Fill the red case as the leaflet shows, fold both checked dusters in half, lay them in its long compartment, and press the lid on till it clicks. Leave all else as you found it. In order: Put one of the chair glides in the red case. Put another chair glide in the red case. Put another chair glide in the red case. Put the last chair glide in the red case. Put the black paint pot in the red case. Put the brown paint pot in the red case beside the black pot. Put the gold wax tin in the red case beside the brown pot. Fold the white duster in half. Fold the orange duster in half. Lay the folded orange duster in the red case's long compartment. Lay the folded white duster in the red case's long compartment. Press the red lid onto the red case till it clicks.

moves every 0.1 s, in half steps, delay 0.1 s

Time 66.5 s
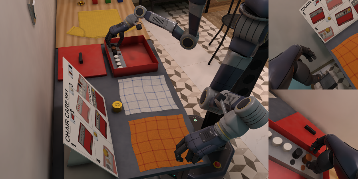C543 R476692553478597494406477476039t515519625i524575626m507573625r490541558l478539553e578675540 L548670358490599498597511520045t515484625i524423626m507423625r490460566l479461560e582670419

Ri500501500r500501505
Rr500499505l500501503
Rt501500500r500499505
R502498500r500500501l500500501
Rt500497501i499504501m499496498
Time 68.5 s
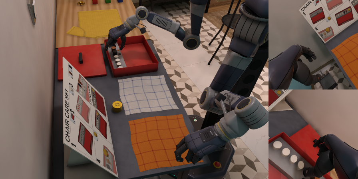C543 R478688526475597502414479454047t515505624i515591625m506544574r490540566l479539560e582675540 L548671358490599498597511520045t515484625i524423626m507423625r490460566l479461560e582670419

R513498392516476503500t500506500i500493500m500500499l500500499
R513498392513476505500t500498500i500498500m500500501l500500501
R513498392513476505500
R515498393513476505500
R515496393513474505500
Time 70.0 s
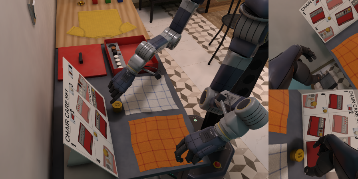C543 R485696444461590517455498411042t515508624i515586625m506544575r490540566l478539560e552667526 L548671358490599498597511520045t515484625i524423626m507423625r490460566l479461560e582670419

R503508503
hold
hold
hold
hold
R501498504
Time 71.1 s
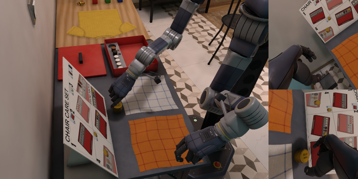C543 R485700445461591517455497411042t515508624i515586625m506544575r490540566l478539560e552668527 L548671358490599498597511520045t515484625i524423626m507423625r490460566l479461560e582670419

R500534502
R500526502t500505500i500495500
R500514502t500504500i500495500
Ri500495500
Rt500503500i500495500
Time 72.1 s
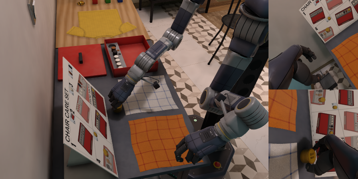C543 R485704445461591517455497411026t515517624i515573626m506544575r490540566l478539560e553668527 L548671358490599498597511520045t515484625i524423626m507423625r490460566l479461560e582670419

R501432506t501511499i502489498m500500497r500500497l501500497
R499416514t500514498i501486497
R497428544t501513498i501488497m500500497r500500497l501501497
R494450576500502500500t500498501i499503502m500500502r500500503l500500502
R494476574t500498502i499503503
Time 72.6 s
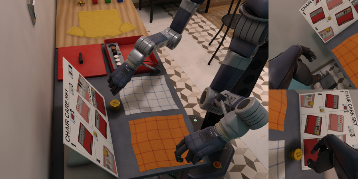C543 R484686454461590516454496411005t516531623i516560623m506543571r490540563l479540557e553669530 L548671358490599498597511520045t515484625i524423626m507423625r490460566l479461560e582670419

R498492538t499498502i499503502
R500500510t499503500i500496500
Rt499506500i500494500
Rt500506500
Ri500495500
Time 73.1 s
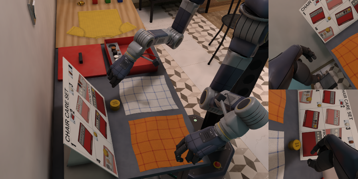C543 R484685458461591517454496411004t515532624i516559626m506543574r490540566l479539560e555669532 L548671358490599498597511520045t515484625i524423626m507423625r490460566l479461560e582670419

Rt500505500i501494500
Rt500505500i501494500
Rt500503500
R500502498t500491500i499512499
R501510494t500481500i498524500
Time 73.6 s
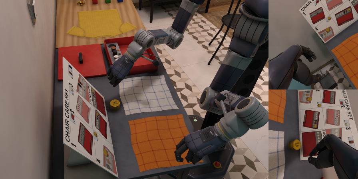C543 R483686458461591517454497411000t515536625i516554626m506543574r490540566l479539560e555669532 L548671358490599498597511520045t515484625i524423626m507423625r490460566l479461560e582670419

R502514490t500474500i499529499
R501514488t500474500i499526500
R500514490i500516499
R500514490
R501514488
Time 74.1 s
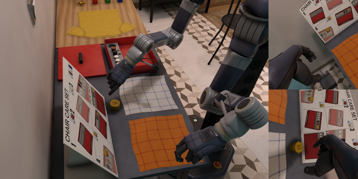C543 R483690455461591517454497411046t515505625i515589625m506544574r490540566l479539560e554669531 L548671358490599498597511520045t515484625i524423626m507423625r490460566l479461560e582670419

R501514488
R500514490
R500512490
R502514490
R503514488
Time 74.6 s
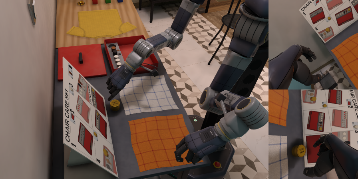C543 R483694451461591517454497411048t515504625i515590625m506544574r490540566l479539560e553669530 L548671358490599498597511520045t515484625i524423626m507423625r490460566l479461560e582670419

R501514488
R500514490
R500514490
R502514490498502500500
R502510492
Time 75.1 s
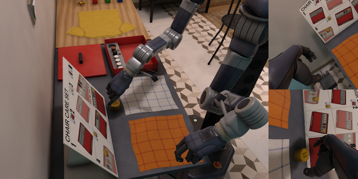C543 R483699447461591517453497412048t515504625i515590625m506544574r490540566l479539560e553668528 L548671358490599498597511520045t515484625i524423626m507423625r490460566l479461560e582670419

hold
hold
R502502502i500498501
R502514502t500504500i500494501
R501526504i500494500
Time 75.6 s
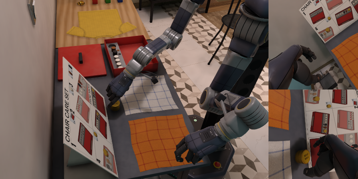C543 R483701447461591517453496412046t515504625i515588626m506544574r490540566l479539560e553668528 L548671358490599498597511520045t515484625i524423626m507423625r490460566l479461560e582670419

R502528502i500497500
R502524502t500503500i500497500
R502512502t500503500i500496500
Rt500503500
Rt500503500i500496500
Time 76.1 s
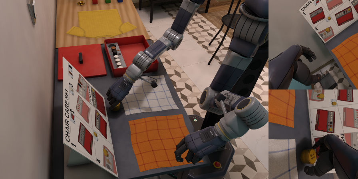C543 R483706447461591517453496412037t515509625i515581626m506544574r490540566l479539560e554669528 L548671358490599498597511520045t515484625i524423626m507423625r490460566l479461560e582670419

Rt500503500i500495500
Rt500503500i500495500
Rt500504500i500494500
Rt500504500i500494500
Rt500504500i500494500
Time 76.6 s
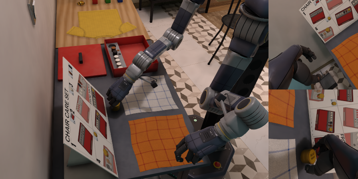C543 R483706447461591517453496412029t515514625i515573626m506544574r490540566l479539560e554669528 L548671358490599498597511520045t515484625i524423626m507423625r490460566l479461560e582670419

Rt500505500i500494500
Rt500502499i500496499
Rt500507499i501492498m500500499r500501498l500500499
Rt501513498i502487497m500500497r500500497l500500497
Rt501518497i502484496l501500497
Rt501519497i502483496m500500497r500500497
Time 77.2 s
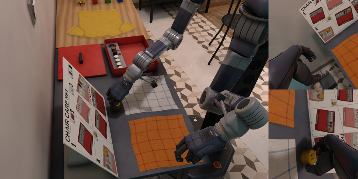C543 R483706447461591517453496412026t515516624i516570625m506544572r490540564l479539558e554669528 L548671358490599498597511520045t515484625i524423626m507423625r490460566l479461560e582670419

Rt501520496i502481495m500500497r500500497l501501497
R502494500m500500497r500500497
R502490500m500500497r500500497
R502486502m500500497r500500497l500500498
R502484502
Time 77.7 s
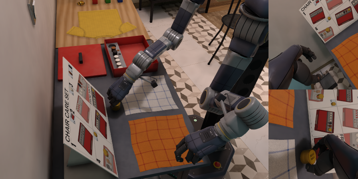C543 R483705447461591516453496412025t515517624i515570625m506544568r491540560l479540554e554668528 L548671358490599498597511520045t515484625i524423626m507423625r490460566l479461560e582670419

R502480502m500500497r500501498l500500498
R502480502
R502488502
Rt502520497m500501498r499501499l500501499
hold
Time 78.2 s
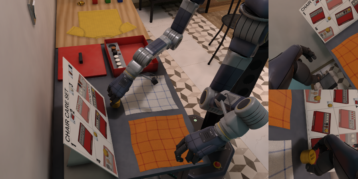C543 R483701447461591517453496412025t515517624i515570625m507544564r491541558l479540552e553668528 L548671358490599498597511520045t515484625i524423626m507423625r490460566l479461560e582670419

hold
R500470510t502520496r500501499l500501499
R499442524
R496432546
R496436567502500500500
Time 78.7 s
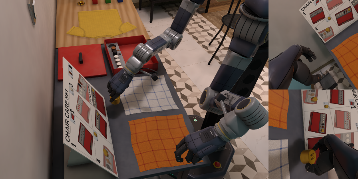C543 R482693450461591516453496412025t515517624i515570625m506545563r490542556l478542551e553668529 L548671358490599498597511520045t515484625i524423626m507423625r490460566l479461560e582670419

R494458587
R491482598500502500500
R490496602
R492498603500504500500
R492500603
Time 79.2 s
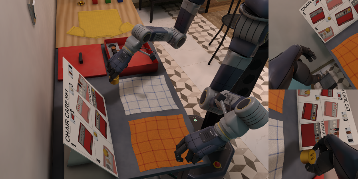C543 R480685475461591517452496412025t515517624i515570625m506545563r490542556l478542551e563673538 L548671358490599498597511520045t515484625i524423626m507423625r490460566l479461560e582670419

R490500602502502498500
R490500602502504498500
R492498603500504500500
R492498603
R492500603500504500500
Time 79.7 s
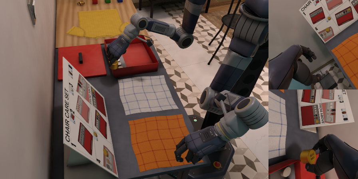C543 R478685503462591518450496414025t515517624i515570625m506545563r490542556l478542551e573674542 L548671358490599498597511520045t515484625i524423626m507423625r490460566l479461560e582670419

R491500600
R491500600
R490498602502504500500
R492498603
R492498603500504500500
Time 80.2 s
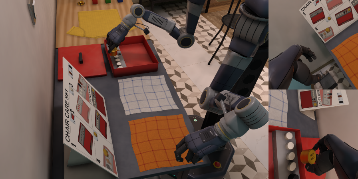C543 R476685532462590520447496415025t515517624i515570625m506545563r490542556l478542551e573674543 L547671358490599498597511520045t515484625i524423626m507423625r490460566l479461560e582670419

R493500601
R491500600
R491502598500504498500
R495512583
R497522561502502500500
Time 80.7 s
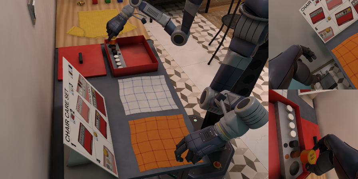C543 R473686559463591520445496417025t515517624i515570625m506545563r490542556l478542551e566673547 L547670358490599498597511520045t515484625i524423626m507423625r490460566l479461560e582670419

R499514533
hold
Rt501520496r500501499
R500500498
R500504498
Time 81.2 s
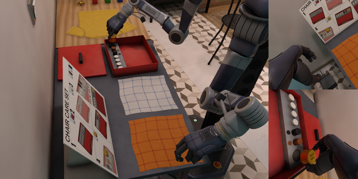C543 R473689565463590521445497417025t515517624i515570625m506545563r490543556l478542551e566673548 L548670358490599498597511520045t515484625i524423626m507423625r490460566l479461560e582670419

R499518496
R497534493
R499536496
R500530498
R502522500
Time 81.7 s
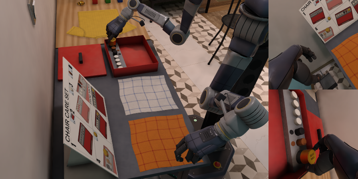C543 R472696564463590521445497417025t515517624i515570625m506545563r490543555l478542551e568673546 L547670358490599498597511520045t515484625i524423626m507423625r490460566l479461560e582670419

R502516500
R502514500
R502514500
R502512500
R502510500
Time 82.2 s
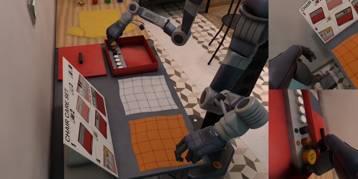C543 R472701564463590521445497417025t515517624i515570625m506545563r490543555l478542551e569673546 L548670358490599498597511520045t515484625i524423626m507423625r490460566l479461560e582670419

R502506500
hold
hold
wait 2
Rt500520496
R502498498
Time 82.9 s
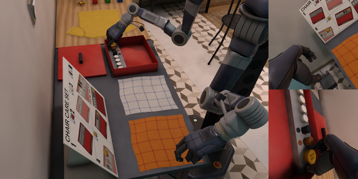C543 R472702564463590521445497417025t515517624i515570625m506545563r490543555l478542551e569674546 L548670358490599498597511520045t515484625i524423626m507423625r490460566l479461560e582670419

hold
hold
R502498500t501515498i502485497
R502494500t501505499i501495499
R502492500t500499500i500501500
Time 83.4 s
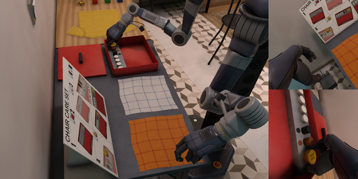C543 R472702564463590521445497417026t514517624i515570626m506545563r490543555l478542551e569674546 L547670358490599498597511520045t515484625i524423626m507423625r490460566l479461560e582670419

R502490500t500498500i500502500
R502484500t500497500i500503500
R502474498t500496500i500504500
R508448493t501493500i500511500m500499505r500498504l500498504
R516424485498500500500t501497500i500509500m500498507r500499503l500499503
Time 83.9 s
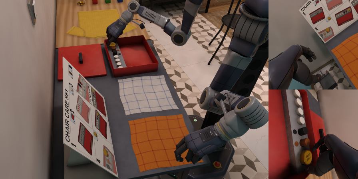C543 R473694563463590521445497417034t514511624i515577626m506544564r490542556l478541551e568673546 L547670358490599498597511520045t515484625i524423626m507423625r490460566l479461560e582670419

R527432471495506497500m500499509r500498507l501498506
R535456460491514492500m500500506r500499504l500500504
R533478460488520487500m500501504
R530490466487524485500r500500502l500500502
R528494467485526484500r500500502
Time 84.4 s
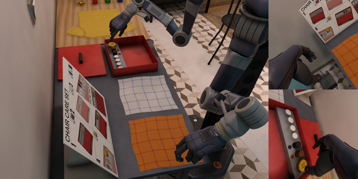C543 R481683553473595518433495426038t515510624i515583626m506544573r490540563l478540557e571674544 L548670358490599498597511520045t515484625i524423626m507423625r490460566l479461560e582670419

R529494467484526486500m500500501
R529494467486526487500r500500502l500500501
R529494467485524484500r500500502
R529494467485524484500
R529496467485526484500l501499501
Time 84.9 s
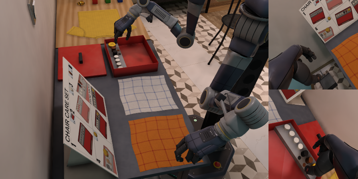C543 R489682543490599508416496445038t515510624i515583626m506544574r490540566l478540559e576675542 L548670358490599498597511520045t515484625i524423626m507423625r490460566l479461560e582670419

R529496467486526487500
R527494471486522487500
R518496483491514492500
hold
hold
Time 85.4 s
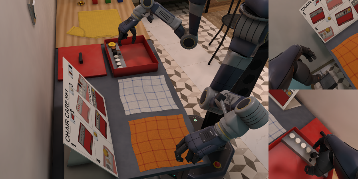C543 R495681537499600500408500460038t515510624i515583626m506544574r490540566l479539560e579675540 L548670358490599498597511520045t515484625i524423626m507423625r490460566l479461560e582670419

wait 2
R502500500 Li499500500
Lt500503500i499496500m500498500r500500501
Lt500511501i499487501m499491501r500502512l501501504
Lt500521500i498479500m498480501r499492537l501499526
Lt500524498i498479499m498475500r497457553l497476546
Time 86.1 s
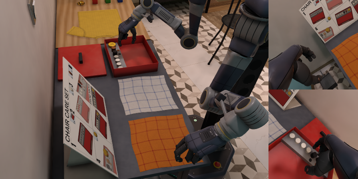C543 R495682537499600500408500460038t515510624i515583626m506544574r490540566l479539560e579675540 L548670358490599498597511520067t515494626i523410627m506414626r490462581l480463567e582670419

Lt500518497i498487498m498479499r498434541l492440539
Lt500510498i499492498r499449519l492437517
Lr500470501l497461498
Lr500489498l500485494
Ll500494497
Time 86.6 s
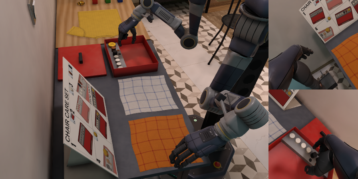C543 R495682537499600500408500460038t515510624i515583626m506544574r490540566l479539560e579675540 L548670358490599498597511520096t515512623i521395624m504394625r488396622l472400604e582670419

Rt500499500i500502500m500500501
Rt500494501i501508501m499501514r499500503l500500502 Lr500499500
Rt500486501i504515501m498515536r499503528l502496514
Rt500481499i505516499m498547547r496530552l498512540
Rt500484498i505514498m499559536r496557550l493543546
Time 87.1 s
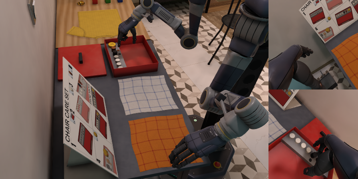C543 R495682537499600500408500460066t515497625i518598626m504558610r489543595l481536577e579675540 L548670358490599498597511520096t515512623i521394624m504394625r488393622l472396602e582670419

Ri503508498m500547515r497558528l491563528
Rm500523501r501540505l495551505
Rm500508499r502517498l499526494
Rr501508498l500511495
Rl500506497
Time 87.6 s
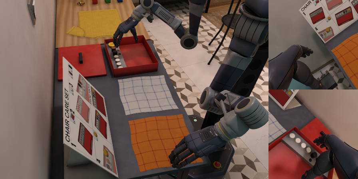C543 R495682537499600500408500460096t515488623i521606624m504606625r488605622l472601604e579675540 L548670358490599498597511520096t515512623i521394624m504394625r488393622l472396602e582670419

Rr500502500
Rl500501500
hold
hold
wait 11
R513502476500498500500t500509501i500492501m500495500r500495500l500496502 L488506545500506500500t500495501i500505501m500505500r500505500l500503502
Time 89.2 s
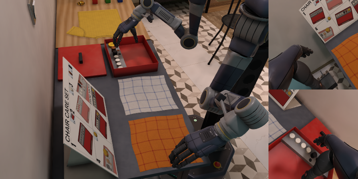C543 R495682537499600500408500460096t515488623i521606624m504606625r488607622l472603603e579675540 L548670358490599498597511520096t515512623i521394624m504394625r488393622l472396602e582670419

R527504453500496502500t500516501i500485501m500488500r500488500l500490505 L477514589500510498500t500489501i500512501m500512500r500512500l501509505
R532504446500496502500t500515501i500486501m500488500r500488500l500490505 L473516607498512498500t500485501i500513501m500512500r500512500
R530506445500496502500t500512500i500488500m500488500r500488500l500490503 L473516605498512498500t500487500i500512500m500512500r500512500l501509504
R531506443498496502500t500506500i500495500m500489500r500489500l500496502 L473516605500512498500t500489500i500510500m500511500r500511500l500509503
R531506443498496502500t500504500i500496500m500495500r500495500l500496501 L472516602500514498500t500495500i500503500m500502500r500507500
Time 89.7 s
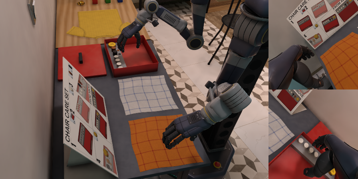C543 R501683523498600500410498457069t515506624i521588626m504592625r488592622l472589609e589674539 L541675382492600498599508510072t515496624i521410626m504408625r488408622l473406607e598675437

R529504443500496502500i500498500m500495500r500495500 L472516602500514500500t500497500i500502500m500502500r500502500l500505501
R528504445500496502500t500505500i500498500m500501500 L472516602500512500500t500497500i500501500m500501500r500502500
R530506445500494502500t500501500m500498500 L474518603500512498500t500491500i500504500m500504500
R530506445500494502500t501507500i500497500m500498500 L474518603500512498500t500499500i500500499m500501500
R530508445500496502500t500498500i500499500m500498500 L472516602500512498500t500502500i500501500m500502500
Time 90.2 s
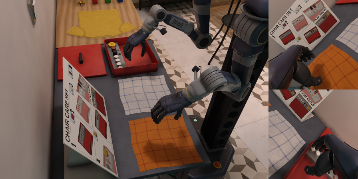C543 R509685508497600500412497453060t515510624i521585625m504586625r488586622l472587609e596673541 L534680411494600498600506498058t515488624i521415626m504413625r488414622l473413609e617673443

R528516447500496502500 L472516602500512498500
R524532456i500501500 L474516603500514500500
R520544465e533492501 L474520603500512500500m500501500
R512554480 L475532597500508498500
R506556493 L478546585502506500500
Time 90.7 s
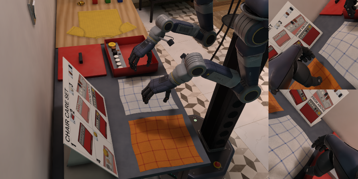C543 R515693495496600500413496451061t515509624i521584625m504585625r488585622l472587609e603672542 L526685440495600498599504487061t515491624i521416626m504415625r488415622l473413609e621672438

R502552498 L486568556502504500500
R502544500 L495586525
R502532500 L500578508
R502524500 L502558500500500502500
R502520500 L502536498
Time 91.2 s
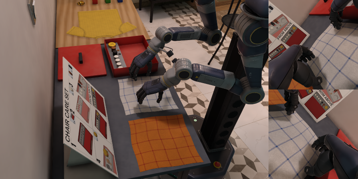C543 R515705495496600499413496451061t515509624i521584625m504585625r488585622l472587609e608670542 L523704450496600499599504484061t515491624i521416626m504415625r488415622l473413609e626671437

R502518500 L502522498
L500510498
R502502500
hold
hold
hold
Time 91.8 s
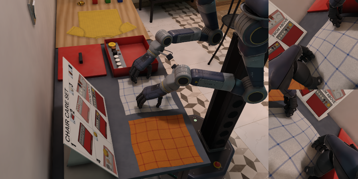C543 R515708495496600499413496451061t515509624i521584625m504585625r488585622l472587609e608670542 L523709450495600499599504484061t515491624i521416626m504415625r488415622l473413609e627671437

R500502502 L502502500
R500506502 L502506500
R502508500 L502508500
R502508500 L502508500
R502510500 L502510500
hold
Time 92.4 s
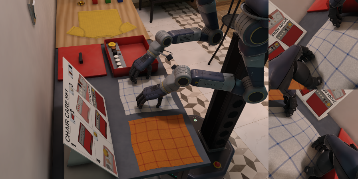C543 R515709495495600499413496451061t515509624i521584625m504585625r488585622l472587609e608670542 L523709450495600499599504484061t515491624i521416626m504415625r488415622l473413609e627671437

hold
R502508500t501506500i500495500m500495500r500495500l500496500 Lt500494500i500505500m500505500r500505500l500505500
L502508500
Ri500495500m500495500r500495500l500496500 L502506500i500505500m500505500r500505500l500505500
Ri500495500m500495500r500495500l500496500 Li500505500m500505500r500505500l500505500
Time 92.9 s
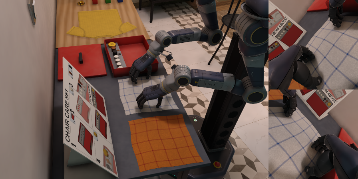C543 R515709495496600500413496451056t514510624i521580625m504581625r488581622l472583610e608670542 L523710450496600499599504484056t514490624i521420626m504419625r488419622l473418609e627671437

R500506500t501506500i500495500m500495500r500495500l500496500 Lt501494500i500505500m500505500r500505500l500505500
Rt501501500i500495500m500495500r500495500l500496500 Li500505500m500505500r500505500l500505500
Ri500495500m500495500r500495500l500496500 Li500506500m500505500r500505500l500505500
Ri500495500m500495500r500495500l500496500 Li500506500m500505500r500505500l500505500
Ri500495500m499495500r500495500l500496500 Lt501499500i500506500m500505500r500505500l500505500
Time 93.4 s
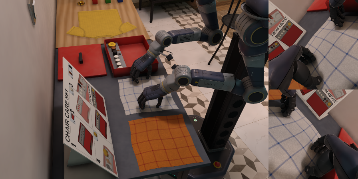C543 R515709495496600500413496451048t514510624i521573626m505573625r488574622l472577610e608670542 L524710450496600499599504484047t514490624i521428626m504426625r488426622l473425609e627671437

Ri500494500m499495500r500495500l500496500 L498506500i500506500m500505500r500505500l500505500
Ri500494500m500495500r500495500l500496500 Li500506500m500505500r500505500l500505500
Ri500494500m500495500r500495500l500495500 Li500506500m500505500r500505500l500505500
Ri500494500m500495500r500495500l500495500 Li500506500m500505500r500505500l500505500
Ri500494500m500495500r500495500l501495500 Li500506500m500505500r500505500l500505500
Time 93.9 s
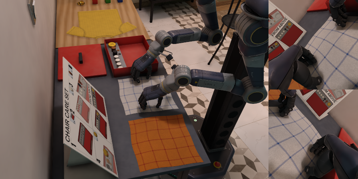C543 R515709495496600500413496451040t515510624i521564626m504566625r488566622l472571610e608670542 L523710450496600499599504484040t514491624i521437626m504434625r488434622l472433609e627671437

Ri500494500m500495500r500495500l501494500 Li500506500m500505500r500505500l500505500
Ri500494500m500495500r500495500l500494500 Li500506500m500505500r500505500l500505500
Ri500494500m500495500r500495500l500494500 Li500507500m500506500r500505500l500505500
Ri500494500m500495500r500495500l500494500 L500508500i500507500m500506500r500505500l500505500
Ri500493500m500495500r500495500l500494500 Li500508499m500506500r500505500l500505500
